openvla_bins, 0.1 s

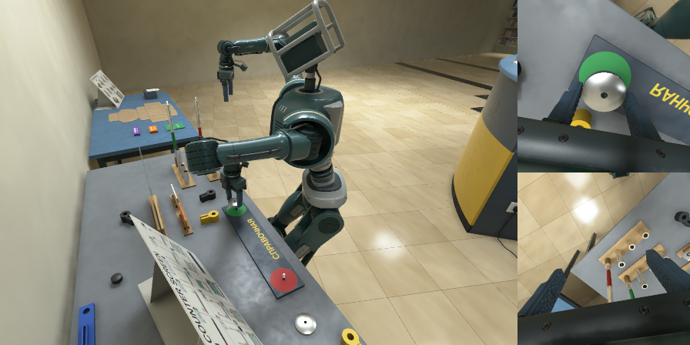R -146 -371 1259, 0 85 52, -9 52 -85, 110. L -100 115 1073, 1 86 51, 68 37 -63, 57. Base. Camera 721, 0 -85 -52

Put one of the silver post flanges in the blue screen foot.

128 128 128 128 128 128 255 128 128 129 128 128 128 109 128 128 128
